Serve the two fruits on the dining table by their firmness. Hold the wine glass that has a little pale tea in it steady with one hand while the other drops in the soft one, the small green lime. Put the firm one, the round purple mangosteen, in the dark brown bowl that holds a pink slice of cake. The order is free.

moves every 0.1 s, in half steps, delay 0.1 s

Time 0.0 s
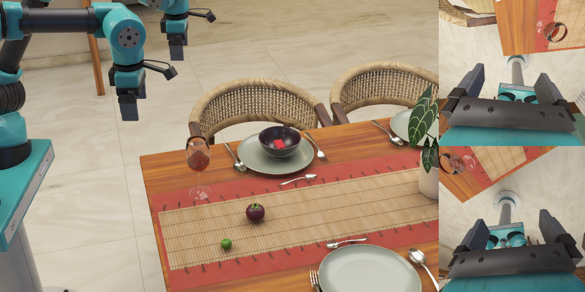C534 R444675552501600500493500400094 L466686653501600500494500400094

hold
L505506493
L513514484500500498500
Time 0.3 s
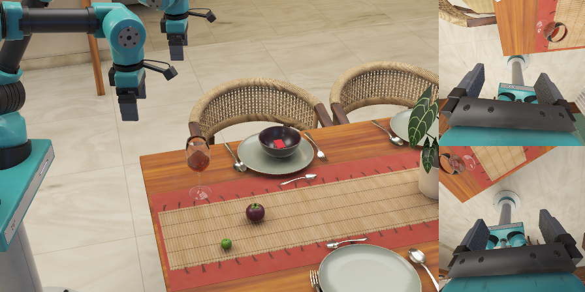C534 R444675552501600500493500400094 L466686653501600500494500400094

L528524469499498496500
L541534455499498494500
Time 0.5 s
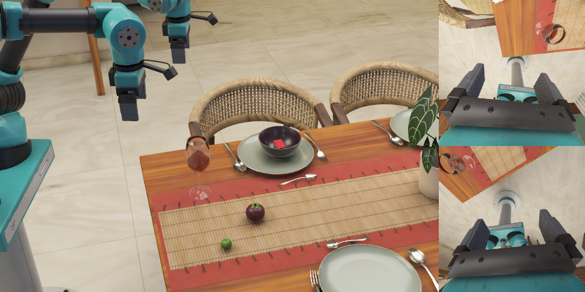C534 R444675552501600500493500400094 L468688651502600500494500400094

L552548441500498492500
L558554432500498490497
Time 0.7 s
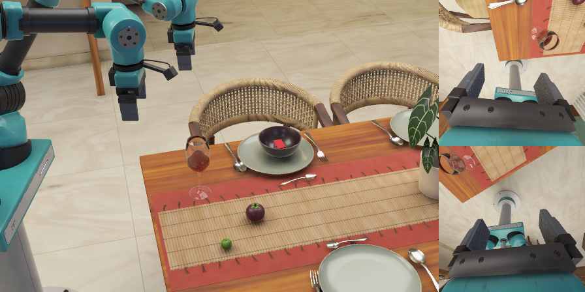C534 R444675552501600500493500400094 L473693645504600500495500400094

L561556428500498490500
L563558426500498490500
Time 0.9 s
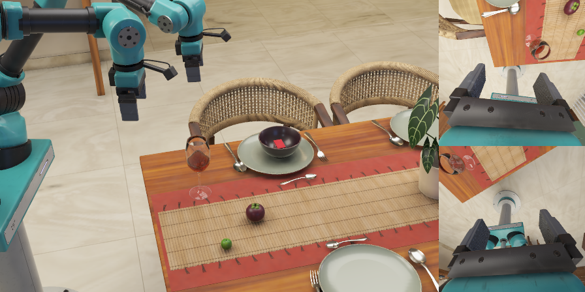C534 R444675552501600500493500400094 L480699637508600500495500400091

L561558428500496492500
L561558428500496492500
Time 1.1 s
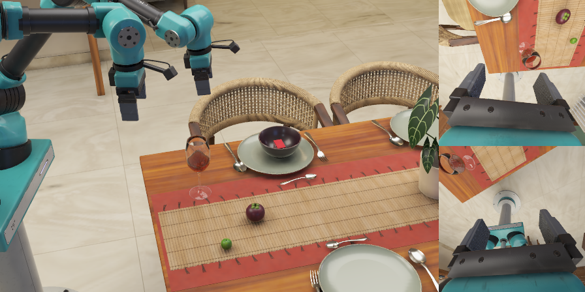C534 R445675552501600500493500400094 L487705629511599500497500400091

L559558426498498489500
L559562424498498489497
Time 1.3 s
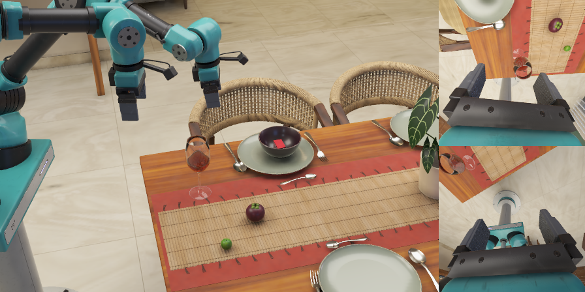C534 R444675552501600500493500400094 L493712621514599500498500400091

L557562427500498490500
L553564427500498490500
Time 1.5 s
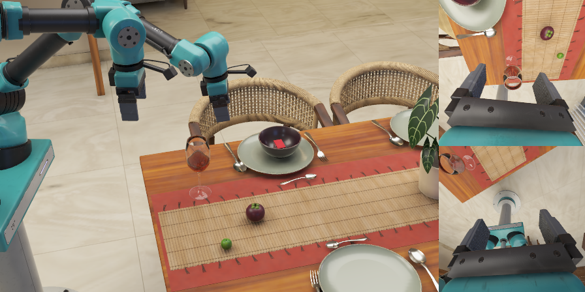C534 R445675552501600500493500400094 L500718613517598500499500400088

L549566426500498490500
L546568427500498490500
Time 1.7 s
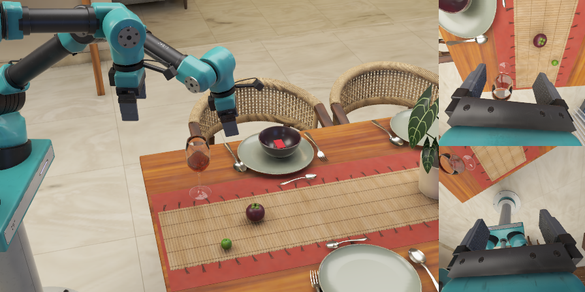C534 R445675552501600500493500400094 L505726605521598500500500400088

L541574426500496490500
L532576427500498490497
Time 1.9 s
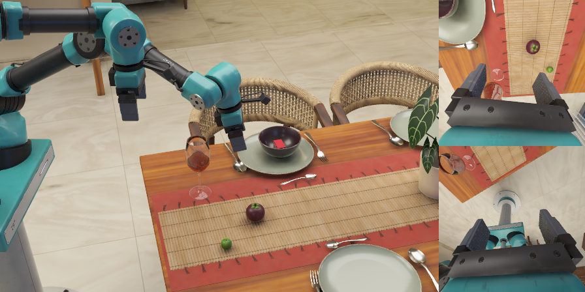C534 R445675552501600500493500400094 L510733597524597500501500400088

L522584429500498492500
L508588434499498494500
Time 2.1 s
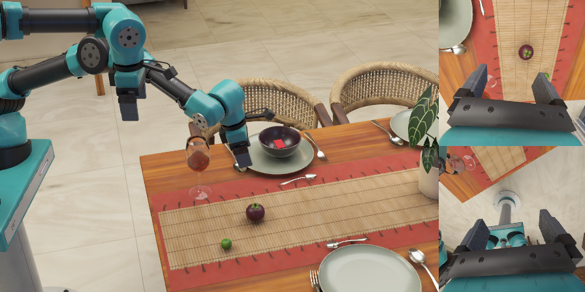C534 R445675552501600500493500400094 L514742589527596500501500400085

L504588446499498494500
L506582458
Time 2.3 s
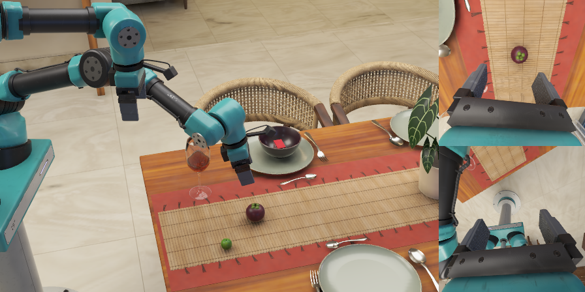C534 R444675552501600500493500400094 L514752582529596501502500400085

L510574471500500498500
L512564482500500498500
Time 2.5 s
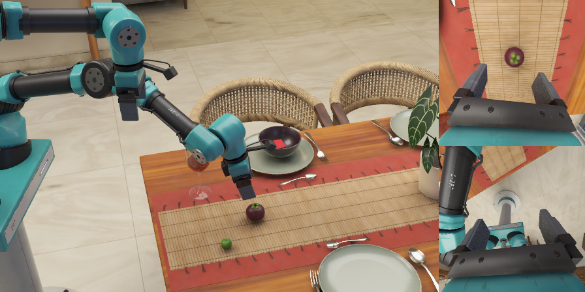C534 R445675552501600500493500400094 L515761578530595501503500400085

L512548492
L509532498
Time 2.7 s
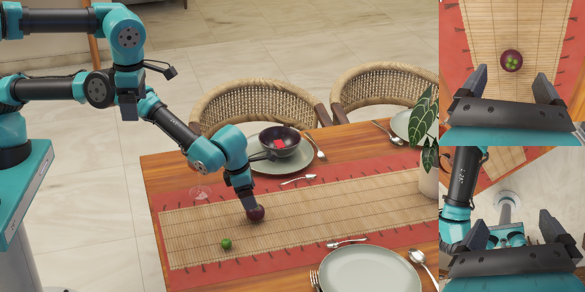C534 R445675552501600500493500400094 L516767576530595501503500400085

L506518499
L502508500
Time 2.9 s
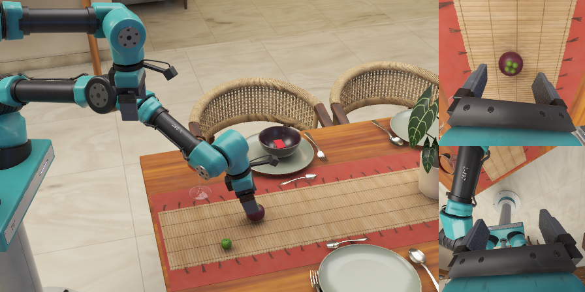C534 R445675552501600500493500400094 L517770576531595501503500400085

L500502500
hold
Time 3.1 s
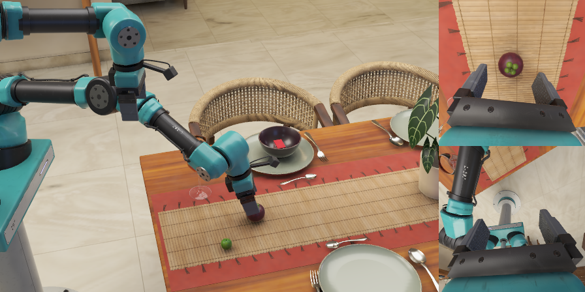C534 R444675552501600500493500400094 L517771576531595501503500400085

hold
L504506501
L510514502500500500497
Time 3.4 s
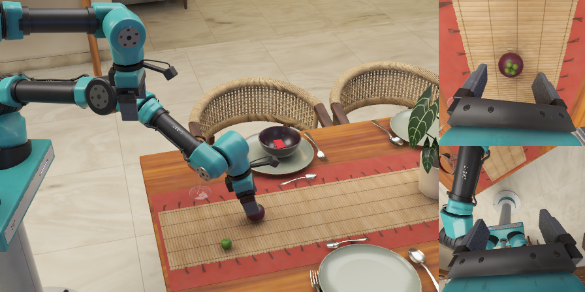C534 R445675552501600500493500400094 L517771576531595501503500400085

L514526503
L518534501
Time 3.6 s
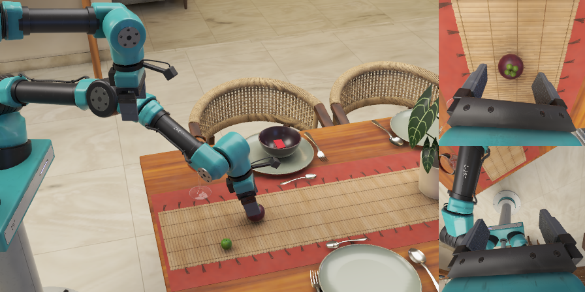C534 R445675552501600500493500400094 L518772576530595501503500400085

L516538501500500500497
L512532500
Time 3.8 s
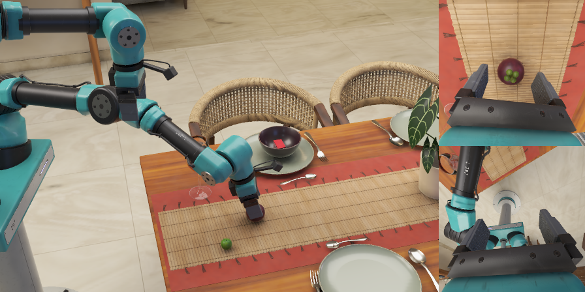C534 R445675552501600500493500400094 L520776577530595501503500400082

L510524502500500498497
L506518501
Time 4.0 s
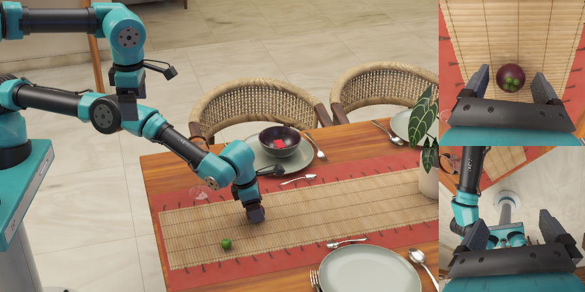C534 R445675552501600500493500400094 L522779577530595501503500400079

L504510499500500500497
hold
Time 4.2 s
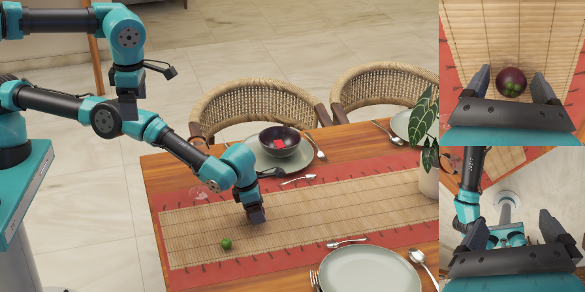C534 R445675552501600500493500400094 L522781577531595501503500400076

L500502500
L500498500500500500497
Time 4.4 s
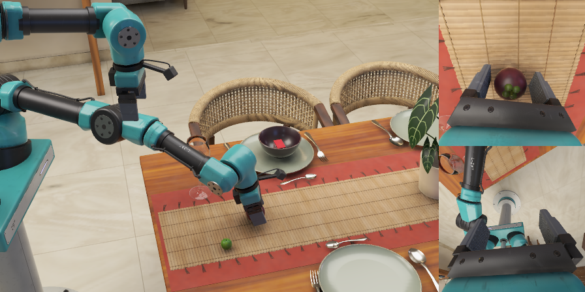C534 R445675552501600500493500400094 L523782577531595501503500400073

L500500500
L500500500500500500497
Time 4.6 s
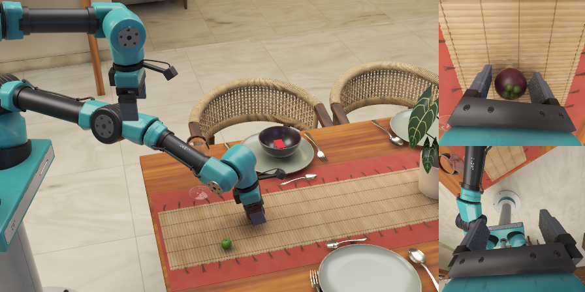C534 R445675552501600500493500400094 L523782577531595501503500400070

hold
L500500500500500500497
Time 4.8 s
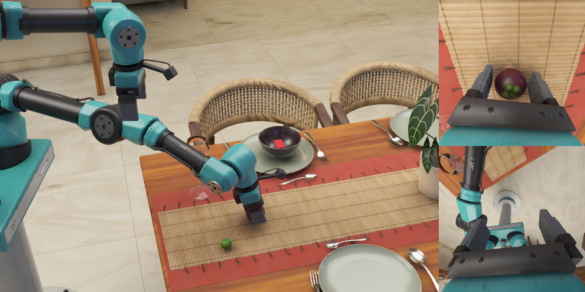C534 R445675552501600500493500400094 L523782577531595501503500400067

hold
L500500500500500500497
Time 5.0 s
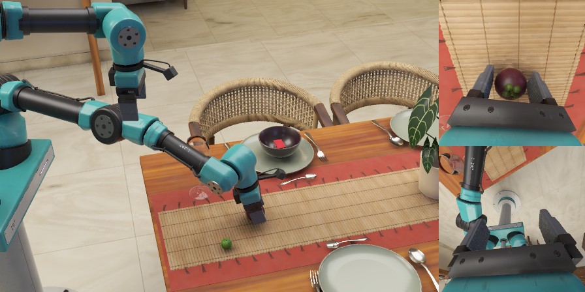C534 R445675552501600500493500400094 L523782577531595501503500400064

hold
L500500500500500500497
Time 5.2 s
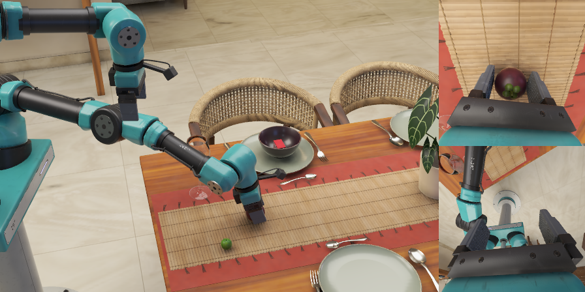C534 R445675552501600500493500400094 L523782577531595501503500400061

hold
L500500500500500500497
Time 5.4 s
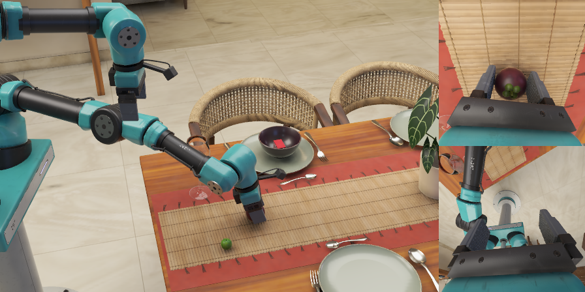C534 R445675552501600500493500400094 L523782577531595501503500400058

hold
L500500500500500500497
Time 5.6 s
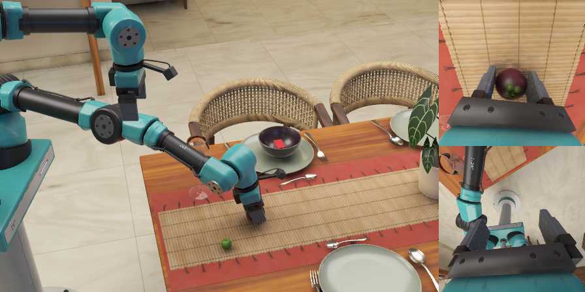C534 R445675552501600500493500400094 L523782577531595501503500400055

hold
hold
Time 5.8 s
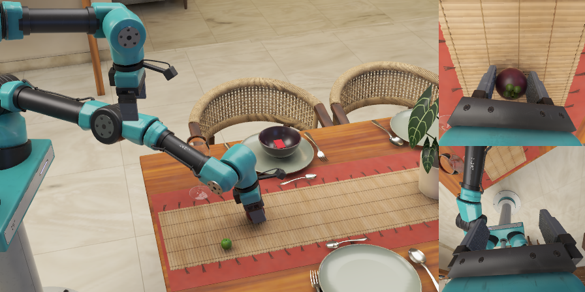C534 R445675552501600500493500400094 L523782577531595501503500400055

hold
R508512500 L500486500
R517528497500498500495 L502468502500502498500
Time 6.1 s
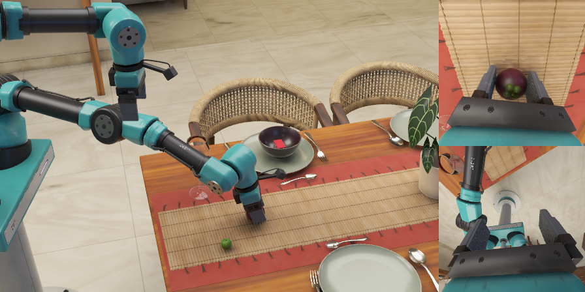C534 R445675552501600500493500400094 L523782577531595501503500400055

R527546497498494500500 L508446514
R538560495498494498494 L514434531498500498500
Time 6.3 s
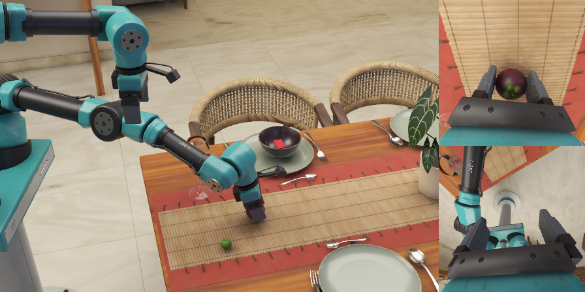C534 R446678552501600500494500400090 L523779577531595501502500400055

R548578495500494498500 L524438557498498498500
R552586494500492498495 L534446578498496498500
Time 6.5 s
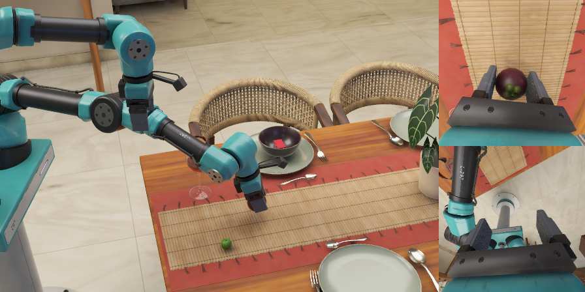C534 R451685552501600500496500400084 L524772580532595500502500400055

R554590494500492498500 L540458591498494498500
R554590494500492498495 L541466595498494498500
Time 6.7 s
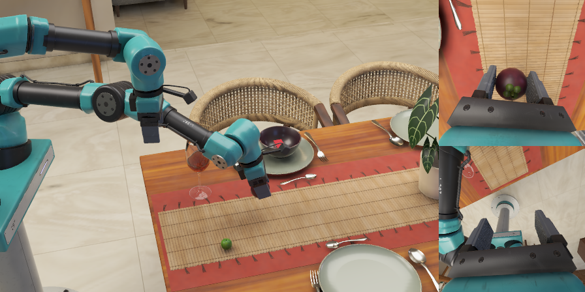C534 R456694551502600500499500400079 L528766588533594500503499400055

R554590494500492498500 L542474598497494495500
R554590494501492496496 L543482596497492493500
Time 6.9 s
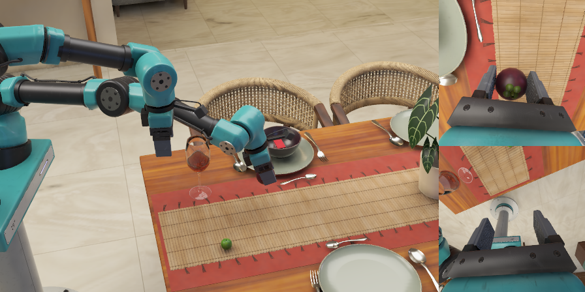C534 R462704550502600500503500400074 L532762599534594501506498400055

R556592494501492496500 L544482602497492493500
R554590494500492498495 L538484599497492493500
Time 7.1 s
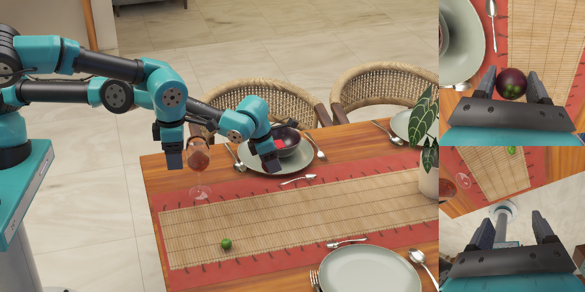C534 R469714550503600500506500400070 L537760610536593500509497400055

R554588494498492498500 L534484600499492494500
R554592494499492496495 L529482603501492494500
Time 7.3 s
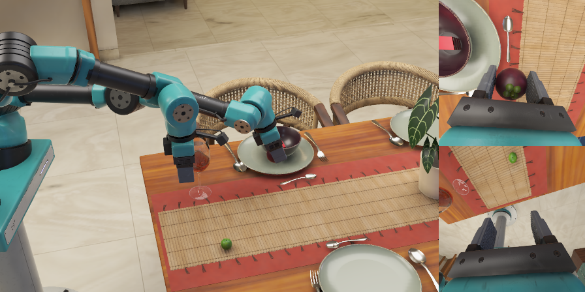C534 R475724549504600501509500400065 L541758621538592500511496401055

R552592494501492496500 L515486605502494500500
R550592493500492498496 L501486604503498505500
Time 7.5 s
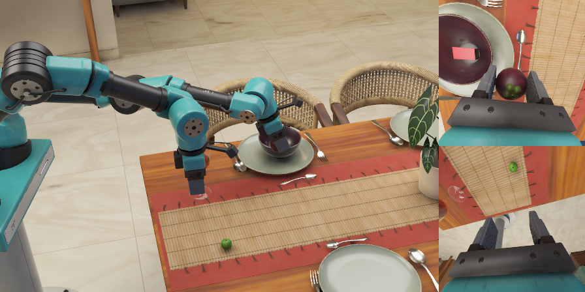C534 R481734548505600500512500401060 L544756632540591502514496401055

R550590495500492498500 L483498590504502511500
R547590497500492498497 L471510576503502515500
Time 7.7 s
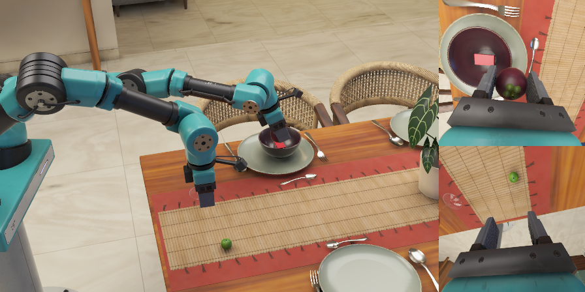C534 R486745548505600501515500401056 L544755644539592503515497401055

R542584496500494498500 L477532548502502513500
R535576497500496498500 L489542524
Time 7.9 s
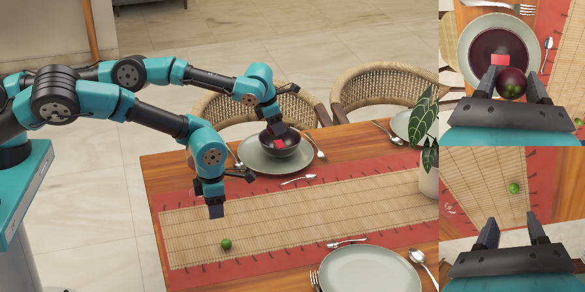C534 R492755547505600501518500402053 L541756653534594504514499401055

R527566497500496498500 L498540510501500504500
R516552499 L500524502
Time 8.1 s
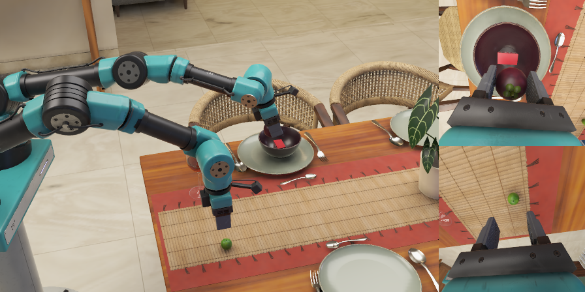C534 R496763547506600502520500402053 L540761656531595504514500401055

R508536500 L500514500
R502526500
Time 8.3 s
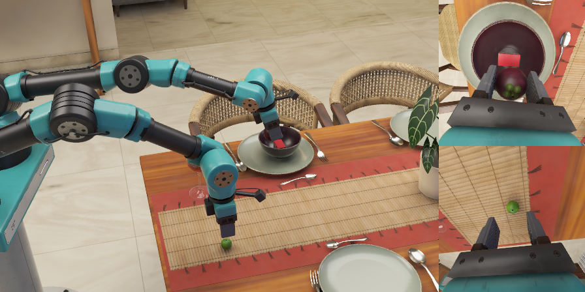C534 R498769547506600502521500402053 L540764656530595504514500401055

R500512500
hold
